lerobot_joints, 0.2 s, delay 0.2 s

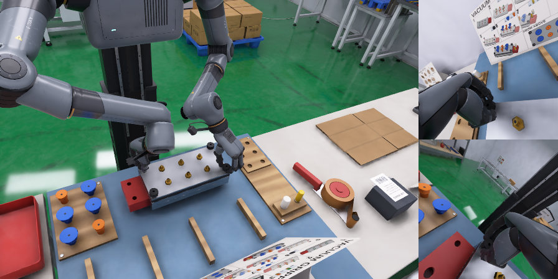R joints 64 38 -99 108 98 -74 -112, 308 -82 101, 0 -1 -100, -99 -16 0, 20, tips 17 29 123, 25 64 124, 6 65 124, -13 40 64. L joints -10 27 -43 111 -23 -76 80, 424 174 103, 1 -1 -100, -87 -49 0, 19, tips 17 -28 123, 25 -64 124, 6 -64 124, -13 -40 64. Torso joints 859. Base. Camera 937 -230 821, -62 39 -68, 46 88 9
{"right_j1.pos": 63.8, "right_j2.pos": 38.3, "right_j3.pos": -99.0, "right_j4.pos": 107.8, "right_j5.pos": 98.3, "right_j6.pos": -74.2, "right_j7.pos": -112.2, "right_grip.pos": 20, "right_thumb_x.pos": 17.3, "right_thumb_y.pos": 28.6, "right_thumb_z.pos": 122.8, "right_index_x.pos": 25.1, "right_index_y.pos": 63.8, "right_index_z.pos": 123.9, "right_middle_x.pos": 5.6, "right_middle_y.pos": 65.3, "right_middle_z.pos": 124.1, "right_ring_x.pos": -13.1, "right_ring_y.pos": 40.2, "right_ring_z.pos": 64.3, "left_j1.pos": -9.5, "left_j2.pos": 27.3, "left_j3.pos": -43.1, "left_j4.pos": 111.3, "left_j5.pos": -23.3, "left_j6.pos": -76.0, "left_j7.pos": 79.8, "left_grip.pos": 20, "left_thumb_x.pos": 16.6, "left_thumb_y.pos": -28.4, "left_thumb_z.pos": 123.2, "left_index_x.pos": 25.0, "left_index_y.pos": -63.9, "left_index_z.pos": 124.5, "left_middle_x.pos": 5.6, "left_middle_y.pos": -64.2, "left_middle_z.pos": 124.0, "left_ring_x.pos": -13.2, "left_ring_y.pos": -40.2, "left_ring_z.pos": 64.1, "t1.pos": 859.0, "forward.pos": 0.0, "left.pos": 0.0, "turn_left.pos": 0.0}

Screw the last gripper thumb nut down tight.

{"right_j1.pos": 56.7, "right_j2.pos": 51.9, "right_j3.pos": -94.6, "right_j4.pos": 114.5, "right_j5.pos": 98.6, "right_j6.pos": -53.4, "right_j7.pos": -84.9, "right_grip.pos": 5, "right_thumb_x.pos": 18.1, "right_thumb_y.pos": 40.4, "right_thumb_z.pos": 120.2, "right_index_x.pos": 24.0, "right_index_y.pos": 56.5, "right_index_z.pos": 122.7, "right_middle_x.pos": 5.6, "right_middle_y.pos": 58.4, "right_middle_z.pos": 122.1, "right_ring_x.pos": -13.2, "right_ring_y.pos": 40.2, "right_ring_z.pos": 60.1, "left_j1.pos": -4.7, "left_j2.pos": 50.4, "left_j3.pos": -47.4, "left_j4.pos": 117.4, "left_j5.pos": -0.7, "left_j6.pos": -47.7, "left_j7.pos": 51.4, "left_grip.pos": 4, "left_thumb_x.pos": 18.5, "left_thumb_y.pos": -43.1, "left_thumb_z.pos": 119.3, "left_index_x.pos": 24.1, "left_index_y.pos": -56.1, "left_index_z.pos": 122.0, "left_middle_x.pos": 5.6, "left_middle_y.pos": -56.2, "left_middle_z.pos": 121.7, "left_ring_x.pos": -13.2, "left_ring_y.pos": -40.2, "left_ring_z.pos": 59.4, "t1.pos": 859.0, "forward.pos": 0.0, "left.pos": 0.0, "turn_left.pos": 0.0}
